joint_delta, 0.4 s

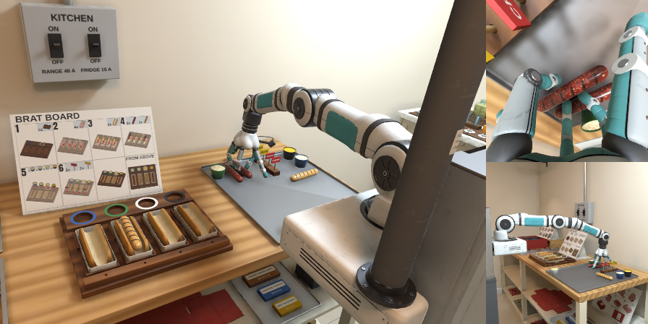R joints 11 83 30 9 69 -107, 792 -103 26, 0 14 -99, -6 99 14, 40, tips 0 -28 146, 110 -36 132, 17 23 146, -16 23 146, -112 -36 130. Torso joints 762. Base. Camera -286 631 688, 74 -51 -44, -53 -84 9

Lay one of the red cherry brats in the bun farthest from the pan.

R500509490500502501499t500501500i503499496m500499500r500500500l498499499 B500500500
